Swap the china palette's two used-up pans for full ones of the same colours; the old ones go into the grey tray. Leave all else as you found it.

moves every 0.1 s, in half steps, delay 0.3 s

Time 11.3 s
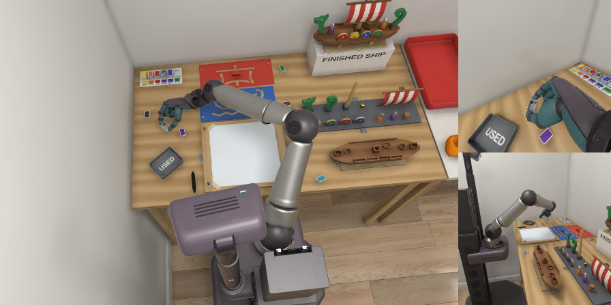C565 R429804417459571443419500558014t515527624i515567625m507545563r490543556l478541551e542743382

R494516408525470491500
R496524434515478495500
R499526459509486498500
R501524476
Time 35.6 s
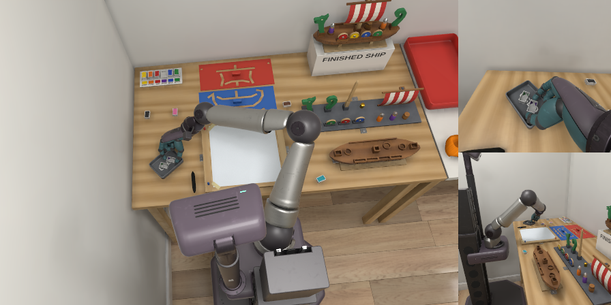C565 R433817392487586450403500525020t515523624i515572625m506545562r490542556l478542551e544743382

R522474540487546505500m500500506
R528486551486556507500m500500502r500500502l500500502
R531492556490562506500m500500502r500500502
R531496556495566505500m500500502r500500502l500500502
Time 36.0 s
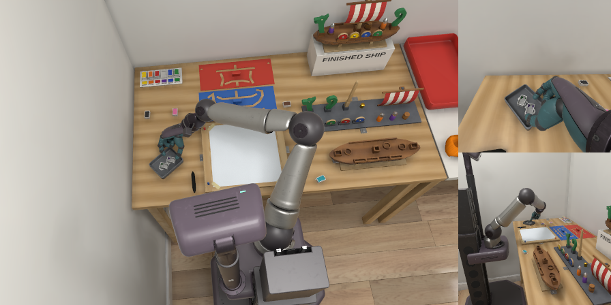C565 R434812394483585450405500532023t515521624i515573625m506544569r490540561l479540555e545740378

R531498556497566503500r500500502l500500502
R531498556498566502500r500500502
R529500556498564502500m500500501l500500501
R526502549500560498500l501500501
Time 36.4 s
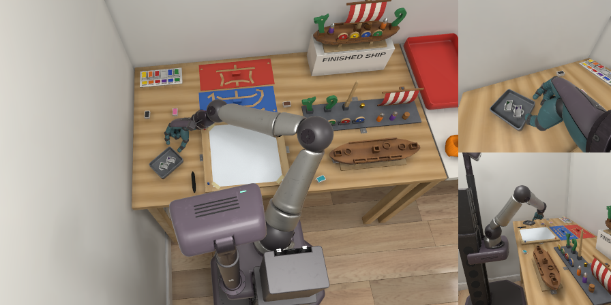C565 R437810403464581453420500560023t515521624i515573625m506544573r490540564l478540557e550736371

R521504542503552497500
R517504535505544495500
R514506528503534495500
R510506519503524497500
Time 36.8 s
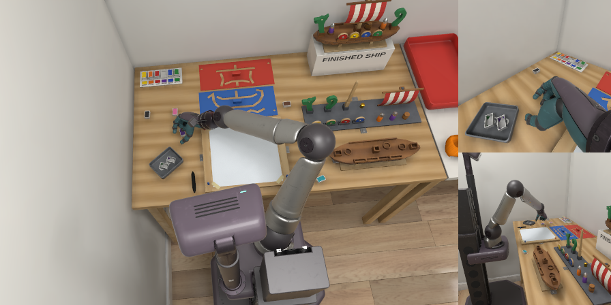C565 R441810412449580467446501584022t515521624i515573625m506543574r490540566l478540559e547728361

R508508512500516498500
hold
hold
R502500498
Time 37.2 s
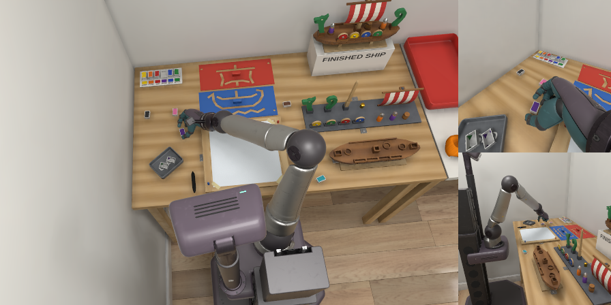C565 R443811418446582480465500594022t515521624i515573625m506543574r490540566l479540559e539723354

hold
hold
hold
hold
hold
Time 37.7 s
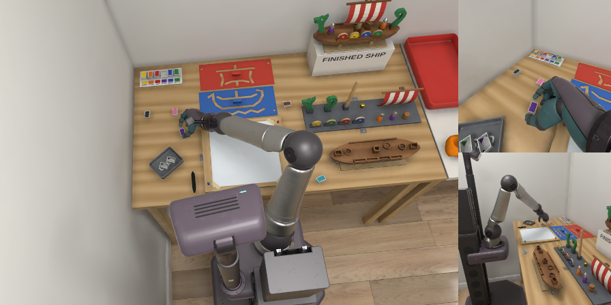C565 R444812419445582482469500595022t515521624i515573625m506543574r490540566l479540559e537722354

hold
R496514507502504500500
R493530515500506500500
R493536515500506500500
R496532507
R500522502
R502514498
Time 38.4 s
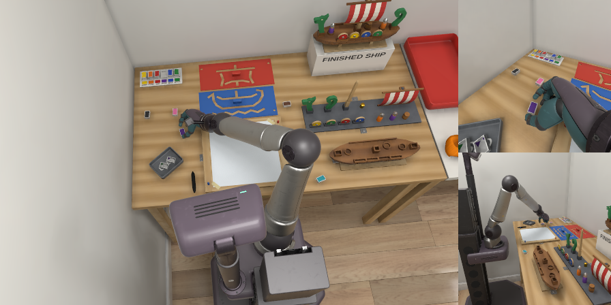C565 R443815420445582483470500596022t515521624i515573625m506543574r490540566l479540559e536723355

hold
R502502498
hold
hold
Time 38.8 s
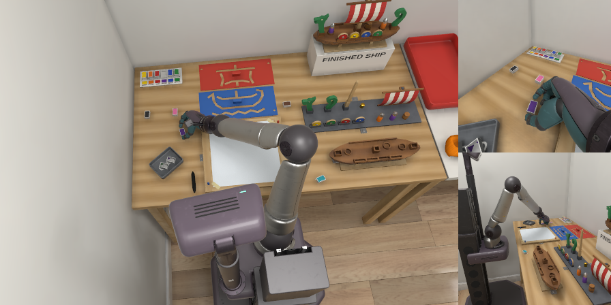C565 R443819421445582483472500596022t515521624i515573625m506543574r490540566l479540559e535724359

R500500498t500505500i500496500
hold
R500502498t500505500i500496500
Rt500503500i500496500
Rt500501500i500498500
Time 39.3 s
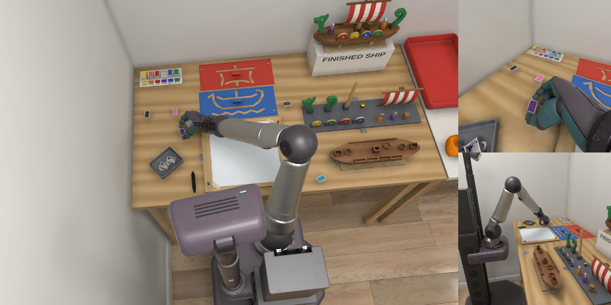C565 R443819421445582483472500596019t515523624i515571625m506543574r490540566l479540559e535724359

R502496498t500505499i501495499m500500499r500500499l500500499
R502486498t501510498i502491498m500500497r500500497l500500497
R502472500t501511497i502490497
R498452510t501511497i501489497m500500497r500500497l501500498
R492436525499502506500m500500497r500500497l501501498
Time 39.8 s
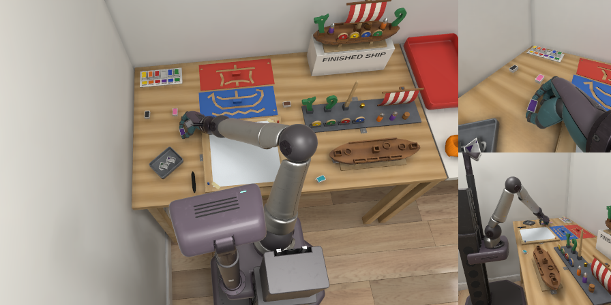C565 R443819421445582483472500596015t515526624i515569625m506543574r490540566l479540559e535725360

R483430556496504518500m500500497l500500498
R476432589493508529500m500500497r500500497l500500498
R468452616491510531500
R462470633494510525500m500500497r500501497l500501498
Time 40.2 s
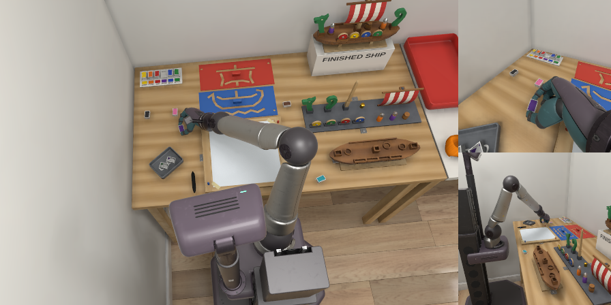C565 R442814422445582484472500596013t515528624i515568625m507544570r490540562l479540556e535723356

R457488638497510516500
R457496640500512510500m500500497l500501498
R455498639499512506500m500501498r499501499
R454500641501512504500
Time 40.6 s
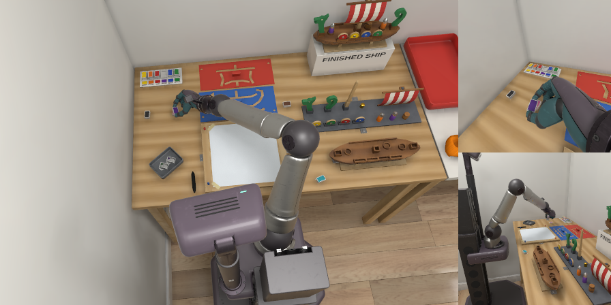C565 R438805436434573483476500597013t515528624i515568625m507544567r490540559l479540554e537729366

R454500641501512494500
R455500639503512484500m500501499r500501499l500501499
R456506623506512473500
R459518603507510467500
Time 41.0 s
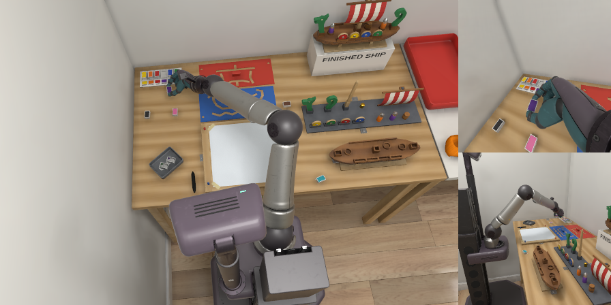C565 R430804459429569486481501598013t515528624i515568625m507544564r490541557l478541552e527738379

R467530573507508471500
R479536549504506480500
R490534526
R497528514
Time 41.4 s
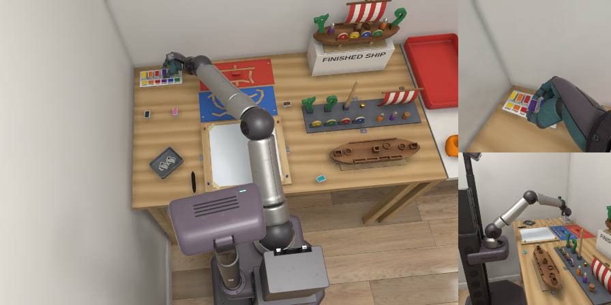C565 R423806483436576491487501599014t515528624i515568625m507545563r490542556l478542551e508749387

hold
R502508502
hold
hold
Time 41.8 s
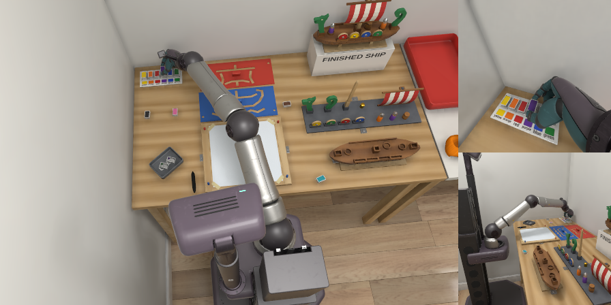C565 R420811489443582493489500599014t515528624i515568625m507545563r490542556l478542551e499756389

hold
hold
hold
hold
R501508496
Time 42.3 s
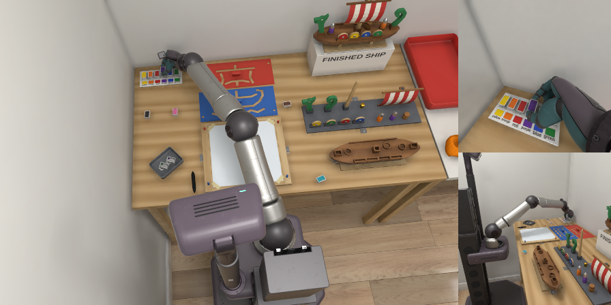C565 R420813490443582494490500599014t515528624i515568625m507545563r490542556l478542551e499757390

R499518496
R499522496
R501520496
R502514498
R502512498
R502508498
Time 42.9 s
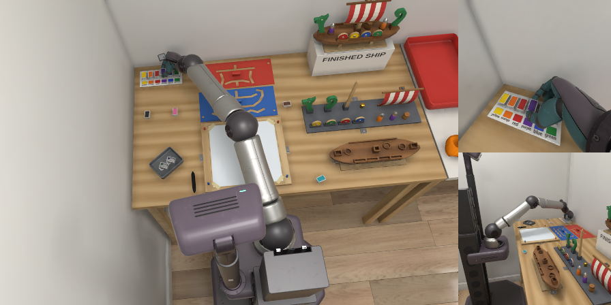C565 R419816489443582494490500599014t515528624i515568625m507545563r490542556l478542551e499757390

hold
hold
hold
hold
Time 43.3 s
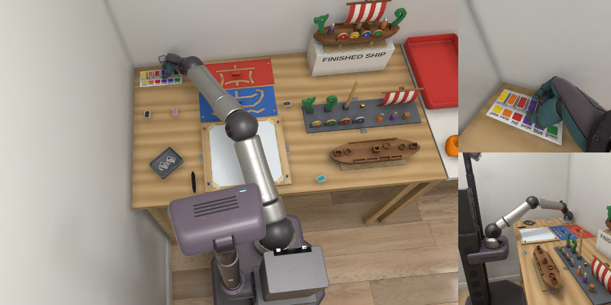C565 R419818489443582494490500599014t515527624i515568625m507545563r490542556l478542551e499758391

R502500498t501508498i501492498r500501500
Rt500503500i500497500
R502498498t500499500i500501500r500499500
R502494498t500497500i500503500r500499500
R502484498t500495500i500505500
R505472497t500481500i500518500m500499505r500500503l500498503
R516454491501500504500i500516500m500498507r500499503
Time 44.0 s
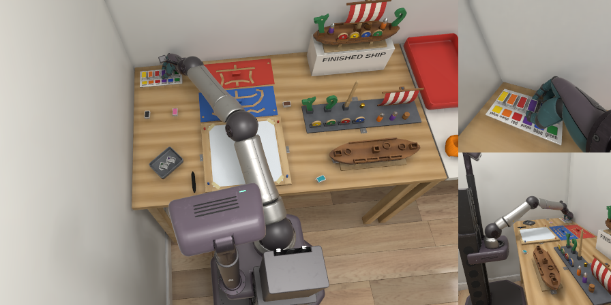C565 R419818489443582494490500599015t516527624i515568625m507545563r490543556l478542551e499758391

R533444483500500508500i500510500m500498507r500499507l501498506
R559428472499500512500m500500506l501499503
R578418462499498514500m500500504
R585418459499498514500m500500503r500500502l500500502
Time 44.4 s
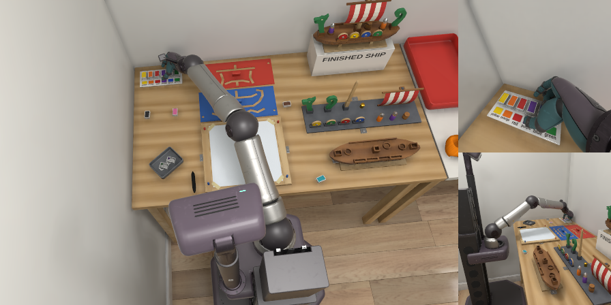C565 R420815489442582494490500599038t516511624i515584625m507544567r490541558l478540553e499757390

R579426460497498512500t499500500r500500502
R565440465498500508500r500500502
R551452472499500506500l500500502
R537466480
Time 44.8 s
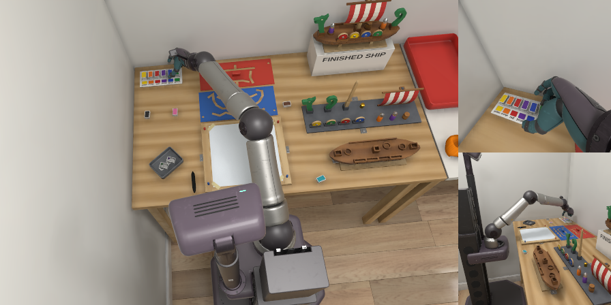C565 R430803485437577494490499599043t516507624i515586625m507543573r490540564l479539557e511746385

R526476485
R516484491
hold
hold
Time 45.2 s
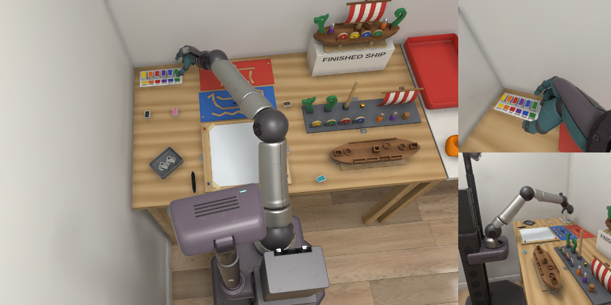C565 R439795480434575493490500599043t515507624i515586625m507543574r490540566l478539559e520739380

hold
hold
hold
hold
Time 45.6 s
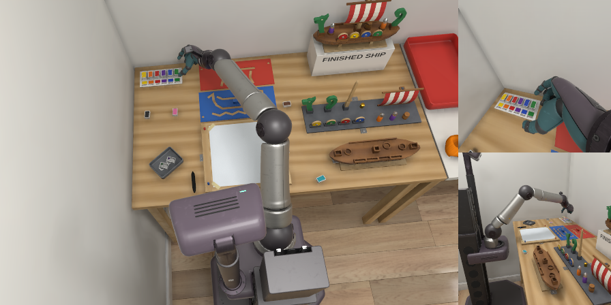C565 R441793479434575493490500599043t515507624i515586625m507543574r490540566l478539559e521738379

hold
hold
hold
hold
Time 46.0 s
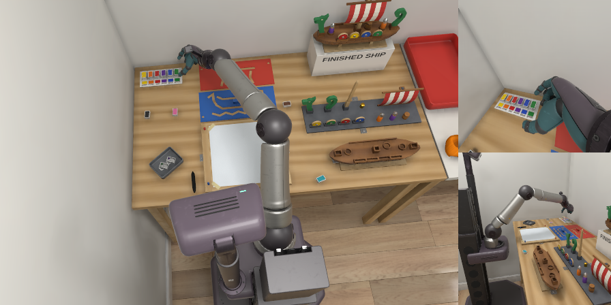C565 R441793479434575493490500599043t515507624i515586625m507543574r490540566l478539559e521738379

hold
hold
hold
hold
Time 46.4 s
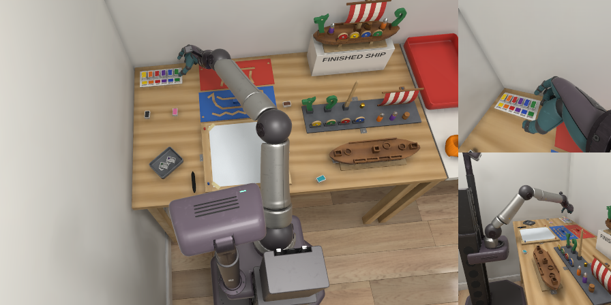C565 R441793479434575493490500599043t515507624i515586625m507543574r490540566l478539559e521738379

done
